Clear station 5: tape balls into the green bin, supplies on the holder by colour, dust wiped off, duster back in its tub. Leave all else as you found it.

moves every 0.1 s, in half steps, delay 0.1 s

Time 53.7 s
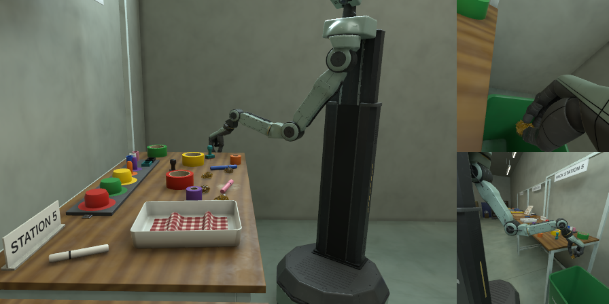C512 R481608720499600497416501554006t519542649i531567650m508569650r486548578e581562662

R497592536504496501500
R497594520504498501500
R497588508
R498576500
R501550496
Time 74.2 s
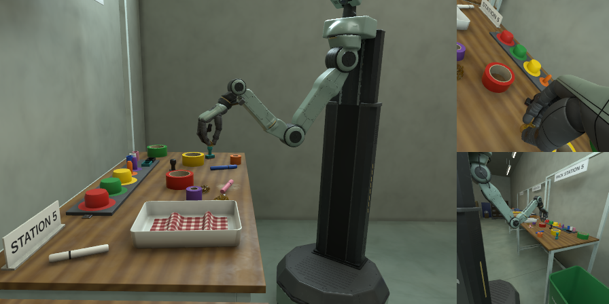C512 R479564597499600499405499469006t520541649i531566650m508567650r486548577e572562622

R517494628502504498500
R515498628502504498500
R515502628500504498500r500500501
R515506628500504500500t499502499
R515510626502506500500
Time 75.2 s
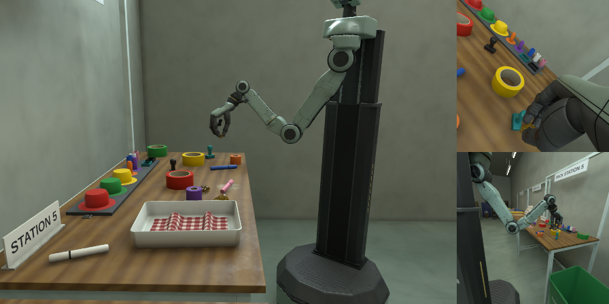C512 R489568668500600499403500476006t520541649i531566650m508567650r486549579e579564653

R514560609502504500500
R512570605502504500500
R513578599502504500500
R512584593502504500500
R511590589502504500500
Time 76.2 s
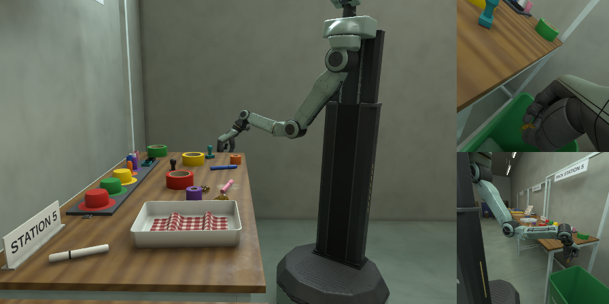C512 R496613721500600499402500482007t520541649i531566650m508567650r486549579e586561672

R502588529
R500586514
R499580506
R498560500
R499528496
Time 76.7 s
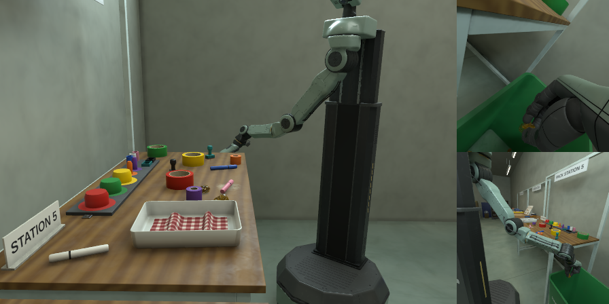C512 R497637729500600499401500483007t520541649i531566650m508567650r486549579e582554680

hold
R498500498502502500500
hold
hold
hold
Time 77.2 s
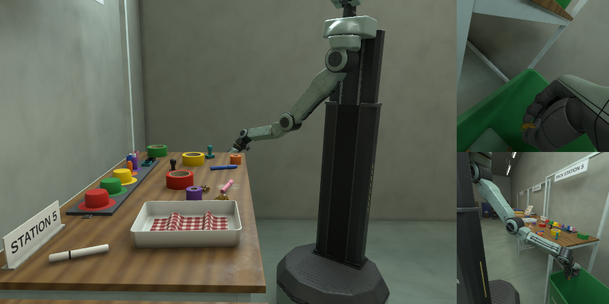C512 R497641729500600500401500484007t520541649i531566650m508567650r486549579e581553681

R500498500
R500496500t500498500i500504501m500503500
Rt500490500i500513501m500512500r500500501
Rt500485500i500516500m500519499
Rt500486500i499513500
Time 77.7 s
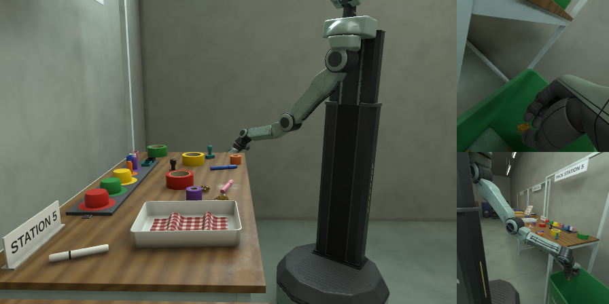C512 R497640729500600500401500484019t520536649i531574651m508574650r486549579e581554680

Ri500511500m500510500
Ri500507500
hold
hold
hold
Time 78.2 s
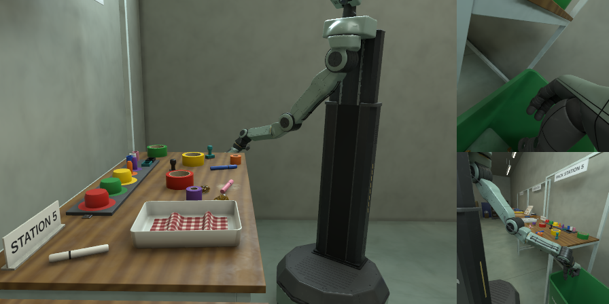C512 R497640729500600500401500484044t519525649i531588650m508587650r486549580e581554680

hold
hold
R500466500
R500430500
R500410498
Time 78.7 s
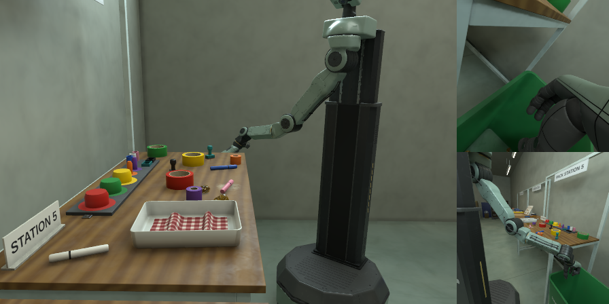C512 R497635729500600500401500484044t519525649i531588650m508588650r486549580e582555679

R501404496
R493402491498496500500t500498500i500502500m500502500
R483404479498494500500
R466410456500490500500
R449416434500486498500
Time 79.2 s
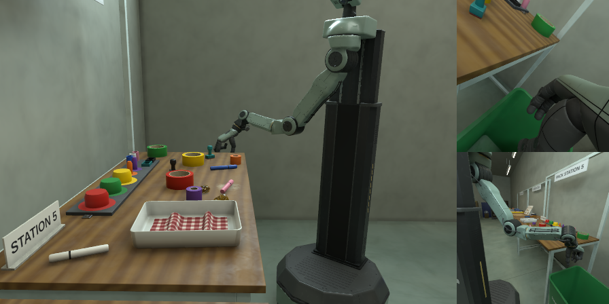C512 R494609726499600500402499481047t519523649i531590650m508589650r486549580e584558676

R438426418498482498500
R435438409498480500500
R435446405498480500500
R438448402498480500500
R443454396500480500500
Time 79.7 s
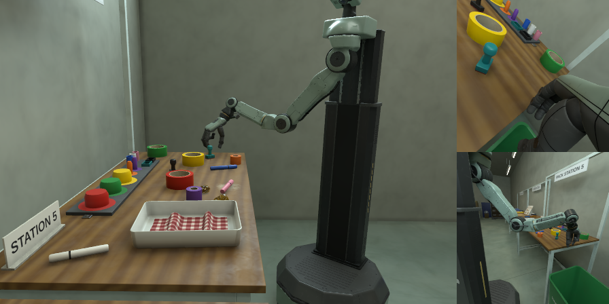C512 R477590702500600500407500463048t519523649i531590650m508589650r486549580e573554671

R445460393500480500500
R450464389498478502500
R453468386498478502500
R459474383498480500500
R463476381500480500500
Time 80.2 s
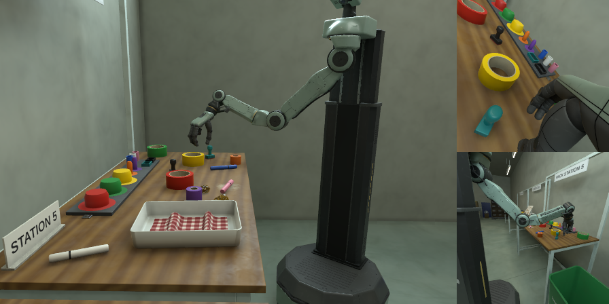C512 R462580671500600500416500445048t519523649i531590650m508589650r486549580e561549661

R470480380500480502500
R474480379498480502500
R478484375498478500500
R483486374500478500500
R489488375500480502500
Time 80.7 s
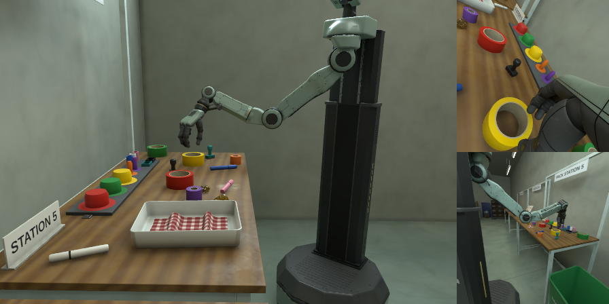C512 R454575636500600500429500429048t519523649i531590650m508589650r486549580e553545648

R495490374498480502500
R501494375498480500500
R505494373500480500500
R511494374500478500500
R517496375498478500500
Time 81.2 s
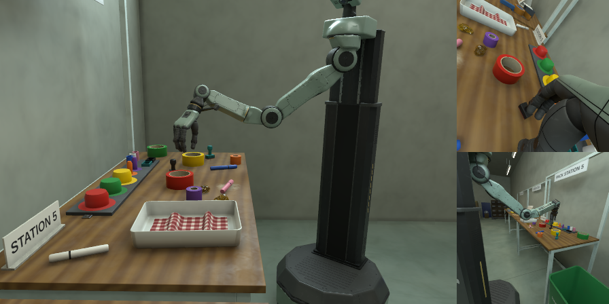C512 R454572601500600501445501417048t519523649i531590650m508589650r486549580e548541632

R521496376498480502500
R525496376498482502500
R531498377498480500500
R537498378500480500500
R543500379500480500500
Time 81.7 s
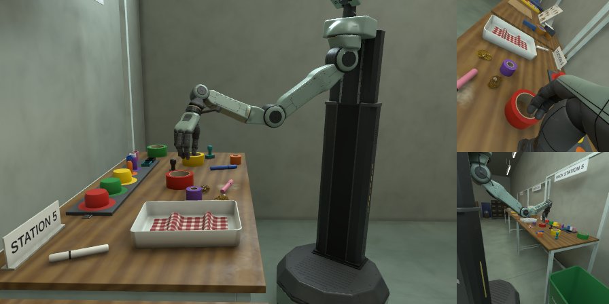C512 R460572566500600500462500407048t519523649i531590650m508589650r486549580e548539616

R546500382498480500500
R552498384498480500500
R557498387500480502500
R561498390500480502500
R565500390498480500500
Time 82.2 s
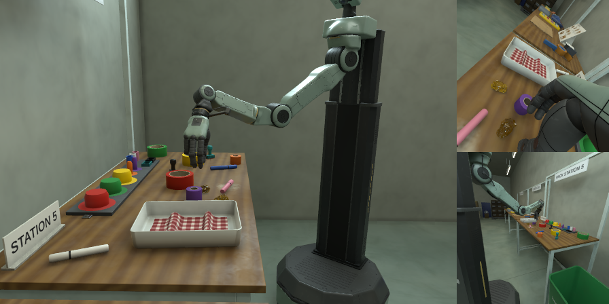C512 R475572533499600501481501402048t519523649i531590650m508589650r486549580e551536599

R569500393498480500500
R568500399498482500500
R555508417498486500500
R541516441500490500500
R523514471500494500500
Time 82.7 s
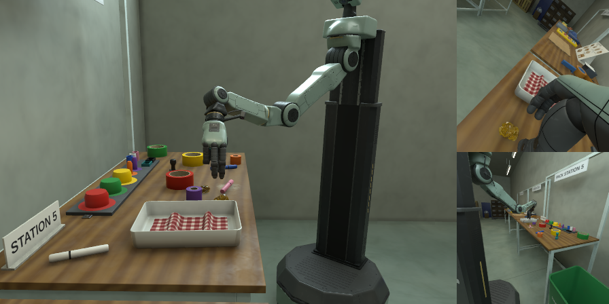C512 R491573506499600500498500400048t519523649i531590650m508589650r486549580e556533585

hold
hold
hold
hold
R496528499
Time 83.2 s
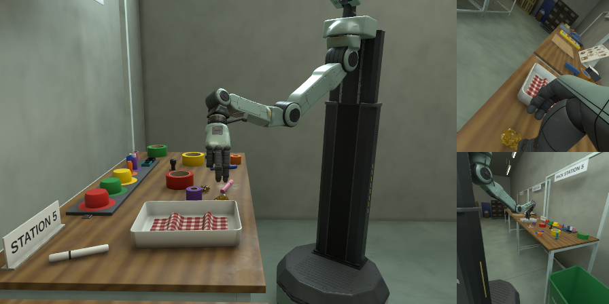C512 R493574504499600500499500400048t519523649i531590650m508589650r486549580e558533583

R494556501498500498500t500503500i500497500m500498500
R496570501t500506500i500493500m500494500
R498570502t500509500i500490500m500491500
R500560500t500511500i500489500m500489500
R500544500t500511500i500489500m500489500
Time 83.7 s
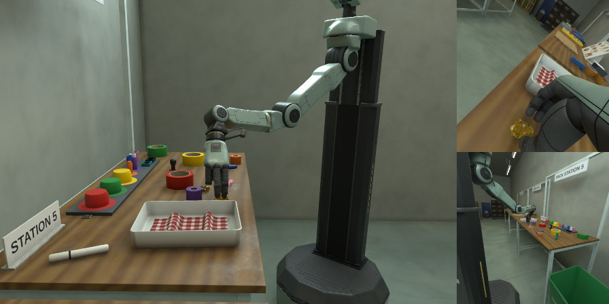C512 R492590504501600500499500400033t520530649i531582650m508582650r486549580e558534584

R500522500t500511500m500489500
Rt500509500i500493500m500494500
Rt500505499i500493499m500494499
Rt500506498
Rt501515495i498490497m499490496r500500497
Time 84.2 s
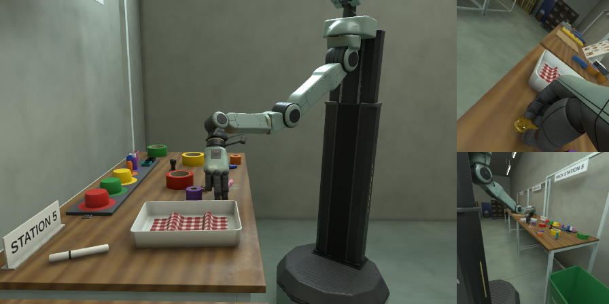C512 R492594504500600499499499400014t519539649i531572651m509572651r486549580e558534584

Rt502522493i498489496m499489495
Rt502518494m499491496r500500496
R500498500t502513496i499493498r500500497
R500478500t501510497i499495498m500495498r500500497
R500454500t501509497r500500497
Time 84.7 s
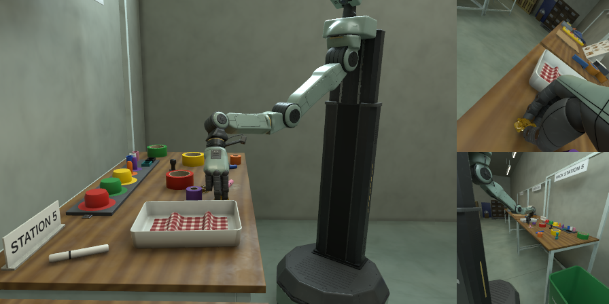C512 R492594504500600500499500400004t519545647i531568650m508567649r486549575e558534584

R500434500t501508498m500496499r500501497
R500426500t501507498i499496499m499497499r500501497
R500436500t501506499r500501497
R500452500t501505499r500501497
R500474500i499497499r500501497
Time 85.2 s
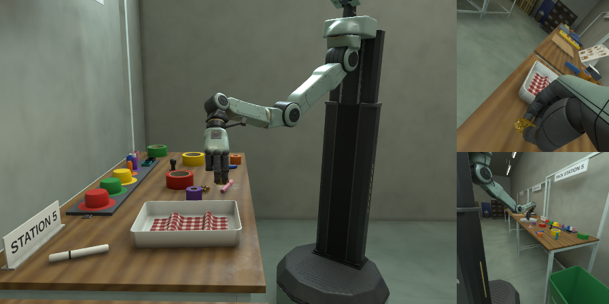C512 R492577504500600499499499400005t519544648i531569650m508567649r486550570e557533583

Rt500504499m500498499r500501499
Rt500503499r500500501
Rt500502500i500498500m500499500r500499503
R497496504t500502500r500499504
R484484524500504500500t500502500r500499504
R466472550500510500500r500499503
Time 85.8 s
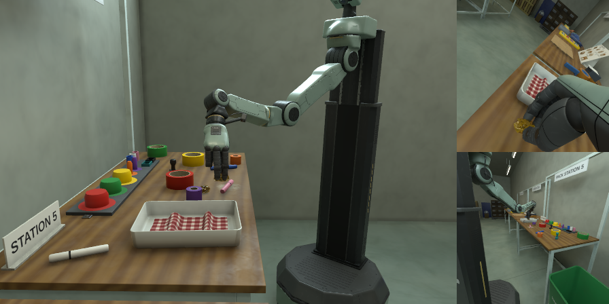C512 R492574504500600499499499400006t519543649i531569650m508568650r486550571e557532583

R448478577500516500500r500499503
R434492599500518500500r500499503
R431498609500518500500
R433498609502520498500t500502499r500500502
R439496610502520498500
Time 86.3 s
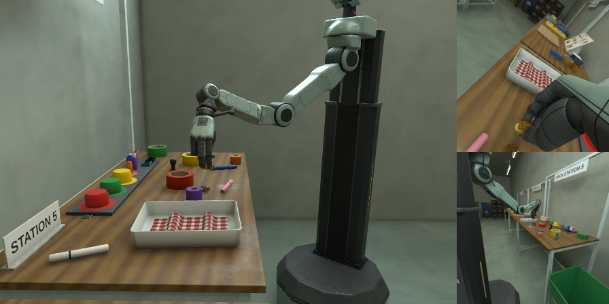C512 R478570527500600499485499401006t519543649i531569650m508567650r486548576e552535595

R443496613500520500500r500500501
R448498618500520500500r500500501
R454498618502520500500
R459500621502520500500r500500501
R463500622502520500500
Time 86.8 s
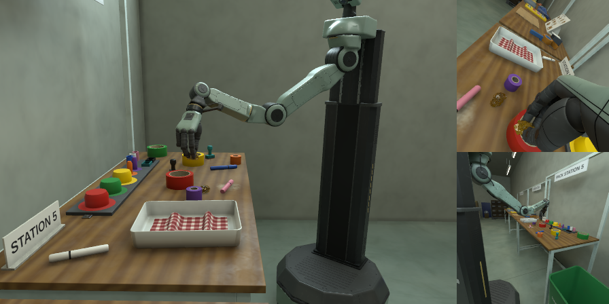C512 R462569559501600499466499406007t519542649i531569650m508567650r486549578e547537611

R467500622500520500500
R473500623500520500500
R479502626502520500500
R485502627502520500500
R489504626502522500500
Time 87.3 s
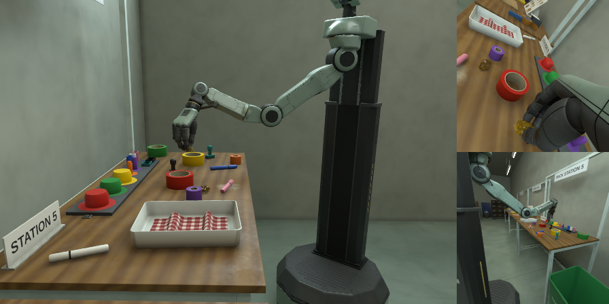C512 R454569594500600499448499415007t519542649i531569650m508567650r486549578e547539628

R493504624502522500500
R501506628500520500500
R507510628500520500500
R511512625502520498500
R516512624502520498500
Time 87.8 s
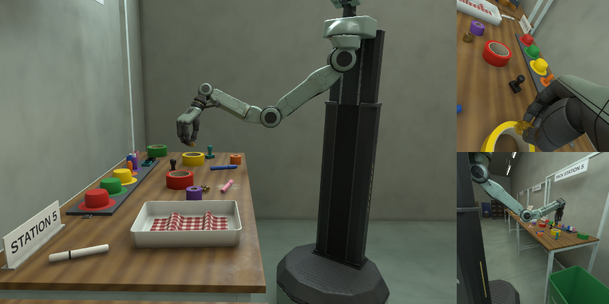C512 R453571630500600499432499427007t519542649i531569650m508567650r486549578e550543644

R522516623502522500500
R528520624502522500500
R532522622500520500500
R537526619500520500500
R541532615502522500500
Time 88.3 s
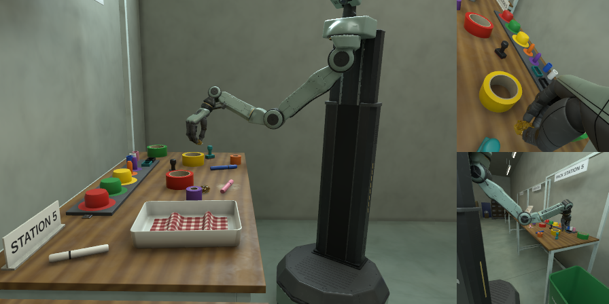C512 R460576665500600499418499442007t519542649i531569650m508567650r486549578e558547658

R546534612502522500500
R552540609500520498500
R555542607500520498500
R557550604502520500500
R562554598502520500500
